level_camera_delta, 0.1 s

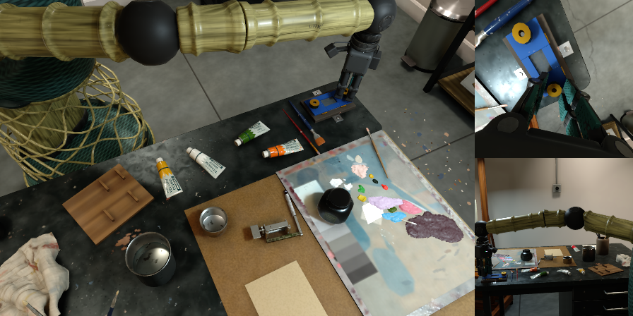R 303 683 691, 0 100 0, 33 0 94, 31. Base. Camera 1430, 1 83 56, 100 -1 0

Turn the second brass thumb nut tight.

R500500500500456500500 B500500500
